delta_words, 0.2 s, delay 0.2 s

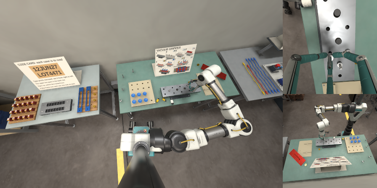R 481 841 376, 0 100 0, 43 0 90, 15, tips 0 -14 199, 12 7 199, -12 7 199. Base. Camera 958, -1 93 36, 100 1 0

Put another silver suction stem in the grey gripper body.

R down 12 away 1 tipaway 0 close 14t500509497i488493495m512492495 B500500500
